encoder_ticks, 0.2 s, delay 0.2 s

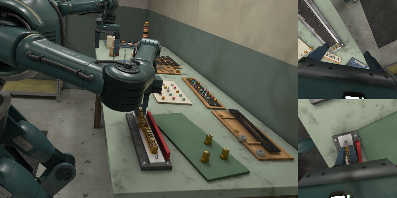R joints 81 35 -81 108 -96 96 -18, 421 -110 843, 0 0 -100, 100 1 0, 13. L joints 94 89 -78 121 -81 104 -103, 329 399 934, -1 0 -100, -70 71 0, 110. Torso joints 289. Base. Camera 237 -886 1201, 24 90 -36, 97 -20 14
2966,2442,1124,3279,954,3139,1848,13,3118,3063,1157,3419,1121,3228,875,110,289,0,0,2048

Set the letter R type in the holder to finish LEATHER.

2962,2442,1122,3278,950,3136,1846,23,3118,3063,1157,3420,1121,3228,875,110,289,0,0,2048
